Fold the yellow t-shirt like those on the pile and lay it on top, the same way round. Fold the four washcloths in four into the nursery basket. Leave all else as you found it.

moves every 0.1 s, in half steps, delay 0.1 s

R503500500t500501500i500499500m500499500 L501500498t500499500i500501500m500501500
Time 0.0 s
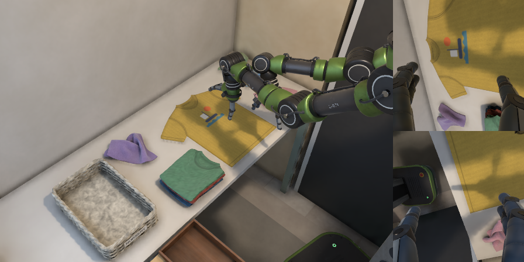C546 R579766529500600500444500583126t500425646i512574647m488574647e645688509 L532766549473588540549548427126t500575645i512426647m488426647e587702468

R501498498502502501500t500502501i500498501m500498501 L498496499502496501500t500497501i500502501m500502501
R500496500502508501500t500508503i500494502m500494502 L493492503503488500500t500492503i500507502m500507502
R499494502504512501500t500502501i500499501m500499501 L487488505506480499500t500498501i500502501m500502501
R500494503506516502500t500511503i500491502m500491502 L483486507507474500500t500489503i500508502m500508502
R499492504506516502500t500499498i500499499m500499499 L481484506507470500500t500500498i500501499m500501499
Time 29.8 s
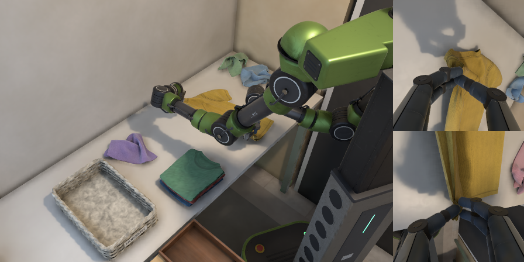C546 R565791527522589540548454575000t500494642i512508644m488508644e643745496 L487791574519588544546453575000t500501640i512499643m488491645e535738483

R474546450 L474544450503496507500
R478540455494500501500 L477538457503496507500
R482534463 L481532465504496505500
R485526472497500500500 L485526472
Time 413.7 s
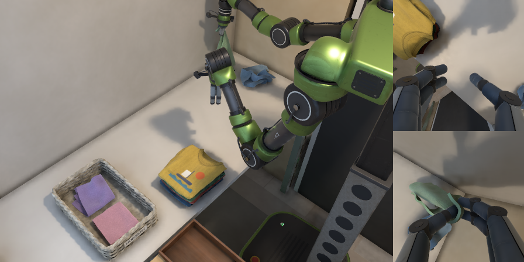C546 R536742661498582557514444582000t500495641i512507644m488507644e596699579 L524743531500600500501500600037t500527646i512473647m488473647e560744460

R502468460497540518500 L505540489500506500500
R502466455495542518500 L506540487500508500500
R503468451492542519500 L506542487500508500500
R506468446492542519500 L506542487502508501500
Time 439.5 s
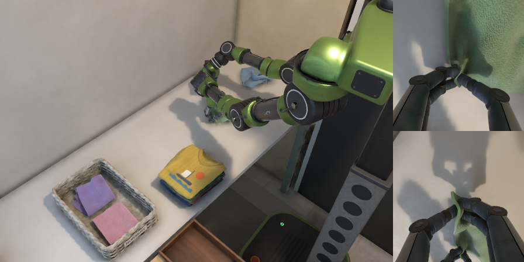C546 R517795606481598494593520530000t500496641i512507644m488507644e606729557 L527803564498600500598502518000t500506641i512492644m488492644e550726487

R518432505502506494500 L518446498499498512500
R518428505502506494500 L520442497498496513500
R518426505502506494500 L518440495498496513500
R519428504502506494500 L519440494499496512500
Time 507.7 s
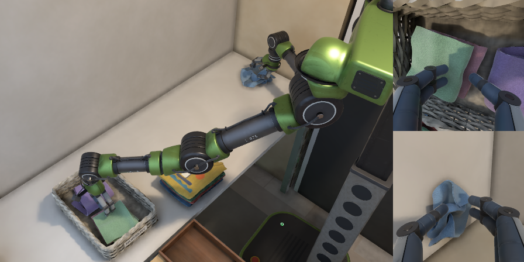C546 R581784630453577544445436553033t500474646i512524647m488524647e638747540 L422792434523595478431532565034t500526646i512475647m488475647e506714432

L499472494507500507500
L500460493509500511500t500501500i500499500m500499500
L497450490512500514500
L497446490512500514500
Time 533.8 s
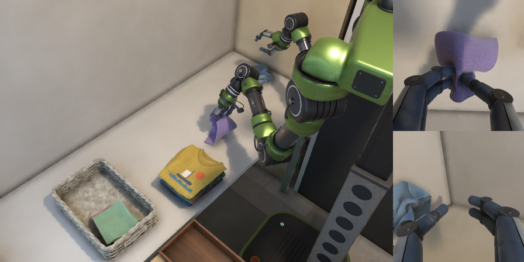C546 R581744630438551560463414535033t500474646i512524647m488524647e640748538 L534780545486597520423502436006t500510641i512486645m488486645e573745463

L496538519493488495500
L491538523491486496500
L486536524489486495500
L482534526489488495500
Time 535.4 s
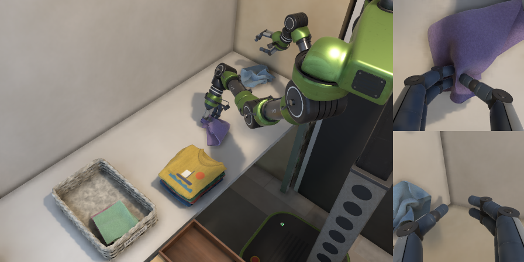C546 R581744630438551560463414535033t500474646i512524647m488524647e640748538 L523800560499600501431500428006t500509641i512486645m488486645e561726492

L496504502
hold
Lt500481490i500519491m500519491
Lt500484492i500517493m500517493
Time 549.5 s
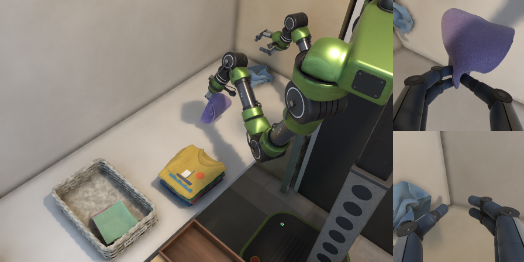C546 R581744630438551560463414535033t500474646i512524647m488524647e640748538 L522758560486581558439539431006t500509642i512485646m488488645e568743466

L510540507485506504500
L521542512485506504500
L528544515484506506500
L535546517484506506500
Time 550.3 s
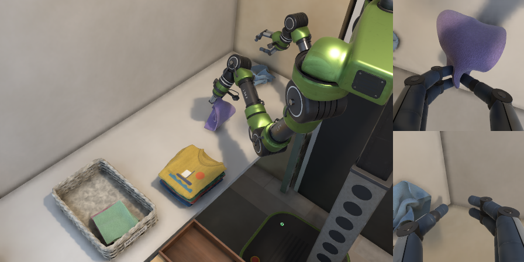C546 R581744630438551560463414535033t500474646i512524647m488524647e640748538 L528772564486588544434525429006t500510642i512485646m488488645e569741471

L536544518486506502500
L534544514486506502500
L534542514486506500500
L534540514486506500500
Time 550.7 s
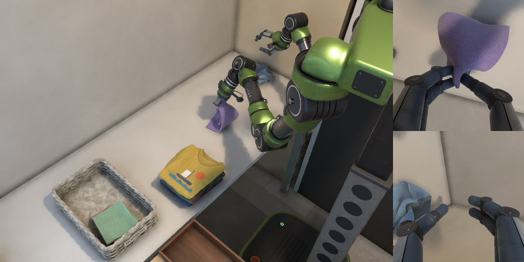C546 R581744630438551560463414535033t500474646i512524647m488524647e640748538 L534779567486591538432519429006t500510642i512485646m488488645e571740474

L534540514486506500500
L534540514486506500500t500477487
L534538514486504500500
L532538513487504498500
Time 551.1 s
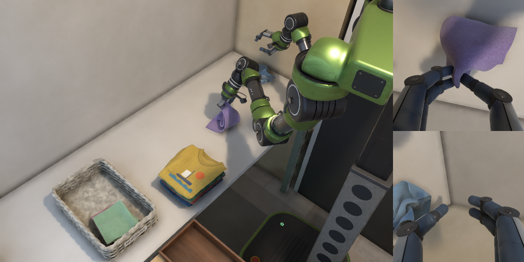C546 R581744630438551560463414535033t500474646i512524647m488524647e640748538 L539785569487594531430514430006t500510642i512485646m488489645e572737479

L532536513487504498500
L531536512487504498500
L532534513487502498500
L535534513487502498500
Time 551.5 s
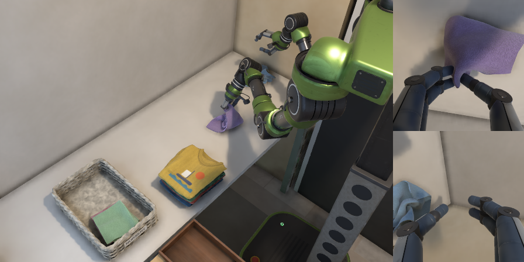C546 R581744630438551560463414535033t500474646i512524647m488524647e640748538 L543791571489596525429510430005t500510642i512486646m488489645e573734484

L534532514487500498500
L532532513487500498500
L528526512488500499500
L523520509
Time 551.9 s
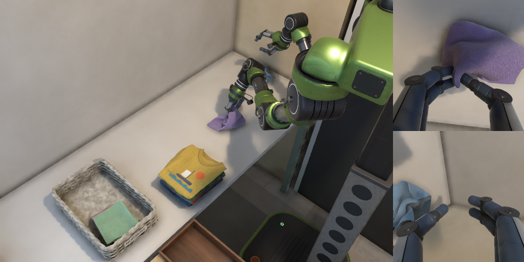C546 R581744630438551560463414535033t500474646i512524647m488524647e640748538 L548796574490598518429505430005t500510642i512486645m488489645e575729490

L515510503496502499500
L509504501t500479488i500522490m500517492
L504498501t500481490i500520492m500515493
L503496500t500482492i500518493m500514494
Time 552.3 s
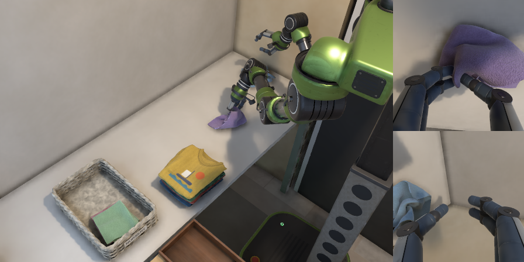C546 R581744630438551560463414535033t500474646i512524647m488524647e640748538 L551798575490598515429504430005t500510642i512486645m488489645e576726494

Lt500488495i500514495m500510496
L501496498t500500501i500504499m500500499
L501496498t500508503i500497501m500494502
L501494498t500511503i500495501m500492502
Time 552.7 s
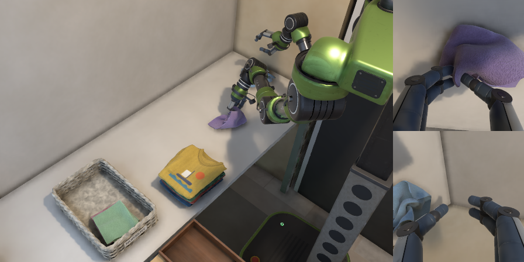C546 R581744630438551560463414535033t500474646i512524647m488524647e640748538 L551797575490598515428504430009t500512643i512485647m488487645e576726494

Lt500512502i500493500m500491501
L503494500m500495501
Lt500506500i500495499m500495500
L503494500
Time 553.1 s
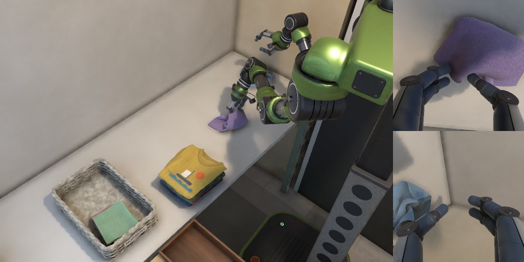C546 R581744630438551560463414535033t500474646i512524647m488524647e640748538 L551797575490598515428504430029t500524646i512478647m488479647e576726494

Lt500503500i500496500m500495500
L501494498
L501496498t500501500
L501496498
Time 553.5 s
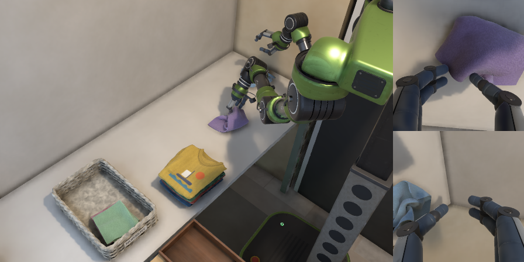C546 R581744630438551560463414535033t500474646i512524647m488524647e640748538 L551796575490598515428504430036t500527646i512474646m488474647e576726494

L500490497503498500500
L499478494507496500500
L495458489513496502500
L492440487519494504500
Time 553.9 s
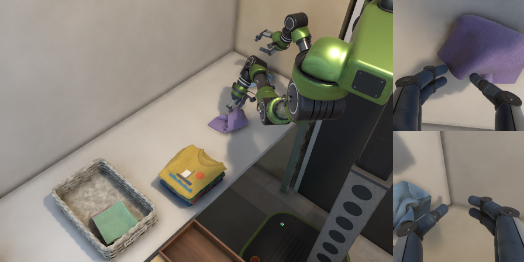C546 R581744630438551560463414535033t500474646i512524647m488524647e640748538 L551794575490598517429505430036t500527646i512474647m488473647e576727493

L492430484521494505500
L492426484524492504500
L493436485519494504500
L495448487517494504500
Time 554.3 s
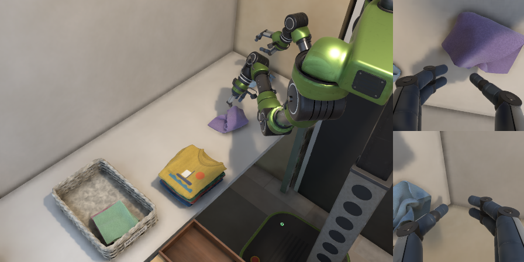C546 R581744630438551560463414535033t500474646i512524647m488524647e640748538 L550784574487595527431511428037t500527646i512474647m488473647e576733486

L497468490510496502500
hold
L500492497
hold
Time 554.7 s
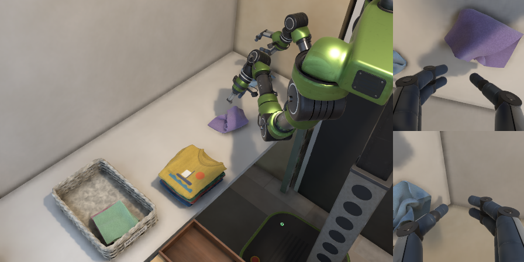C546 R581744630438551560463414535033t500474646i512524647m488524647e640748538 L549779573485594532433514428037t500527646i512474647m488473647e576735482

hold
hold
L485496497506492499500
L471494497512484496500
L455490495518474495500
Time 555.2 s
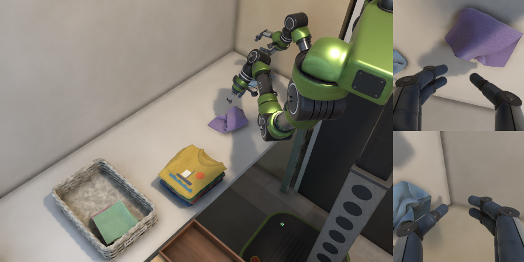C546 R581744630438551560463414535033t500474646i512524647m488524647e640748538 L549778573485593533433515427037t500527646i512474647m488473647e576735482

L446488494521468495500
L440486492521464495500
L435484488523462494500
L432482486523460494500
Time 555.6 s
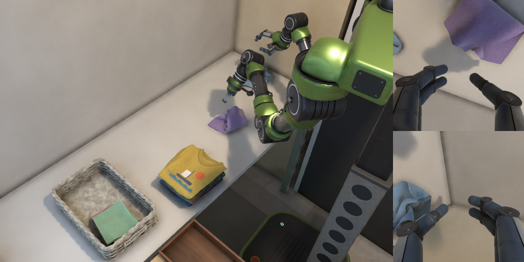C546 R581744630438551560463414535033t500474646i512524647m488524647e640748538 L541776572482590539445524420037t500527646i512474647m488473647e573736480

R500500497 L428480484526458494500
R492500497499502502500 L426478480526454494500
R485502497497506505500 L424478476529452494500
R477504498493510507500 L422476472529450494500
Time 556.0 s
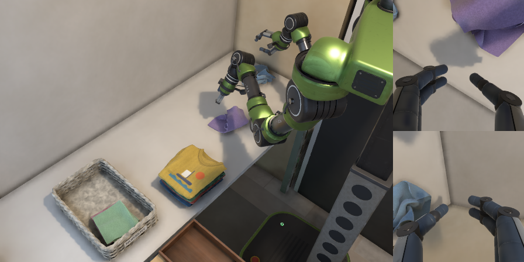C546 R581744630438551560463414535033t500474646i512524647m488524647e640748538 L530773571476585546464536414037t500527646i512474647m488473647e570737478

R472506498491512509500i500501500m500501500 L420476468529450494500
R468506497490514510500 L422474465527448492500
R465508495489514509500 L422474462527446492500
R463508494488516511500 L422474458529444491500
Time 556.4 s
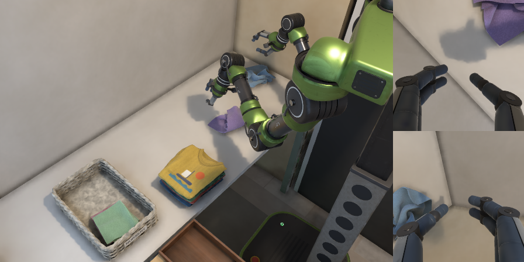C546 R577745630439551561469414541034t500474646i512525647m488525647e639747539 L518770567466579551489550414037t500527646i512474647m488473647e566739474

R461510492485516511500 L423474453529442491500
R460512491485518511500 L425476447529442491500
R458512490484518513500 L429476445529440491500
R456514486482520512500 L431478442529440491500
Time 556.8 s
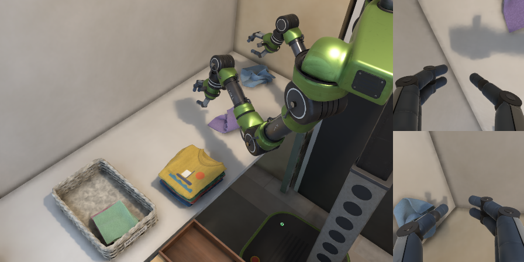C546 R571746629442552562477416549034t500474646i512525647m488525647e637747539 L506766560454573550516562423037t500527646i512474647m488473647e562740471

R454516485482520512500 L435478440528440488500
R454518482480522511500 L439480437528440488500
R453522479479522509500 L444480436526440487500
R454524475478524511500 L450482436526440484500
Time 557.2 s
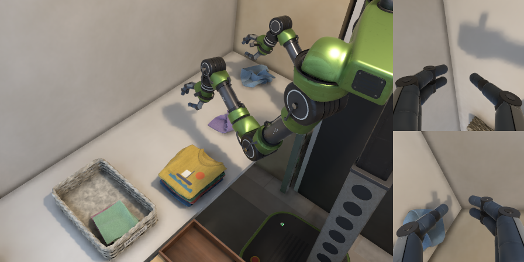C546 R564749628445555563488420559034t500474646i512525647m488525647e634746540 L495762551443569544541571442037t500527646i512474647m488473647e560741466

R454526472476524510500 L454486433526440484500
R453528469474524509500 L460488432524440483500
R453530467474524509500 L466490434524440483500
R452532464473524508500 L472492436523440482500
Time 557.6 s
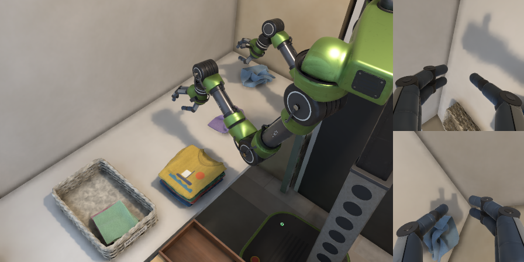C546 R557753624451560563500428569034t500474646i512525647m488525647e632746540 L487760541436569534561572469037t500527646i512474647m488473647e558742463

R453534459474524506500 L476494437523440482500
R455534456472524505500 L483496437521442481500
R456538452471526504500 L489498439521444478500
R457538450469526503500 L495500441519446477500
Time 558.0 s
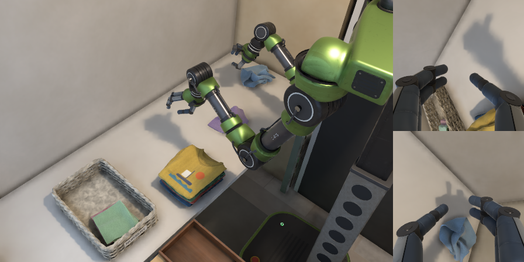C546 R550758618457567560512438578034t500474646i512525647m488525647e629745540 L483759531434572522573568499037t500527646i512474647m488473647e557743459

R458540446469526503500 L502500445519446477500
R460540442470526501500 L507502449517448475500
R461542441468526500500 L511504454517450475500
R463542438470526498500 L514504456516452474500
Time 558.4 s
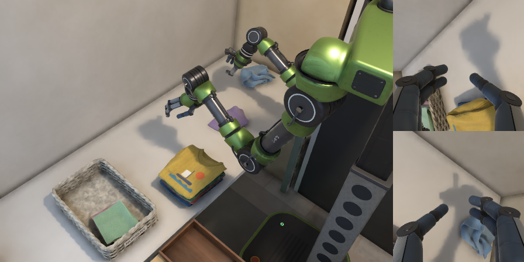C546 R543764611464576554524451584034t500474646i512525647m488525647e626744539 L483759523438578512577557527037t500527646i512474647m488473647e557744456

R466542434468524497500 L519506459516452474500
R467542433469524495500 L524504463514454473500
R468542431469524495500 L529506466512456472500
R472542429469524495500 L531506470512458472500
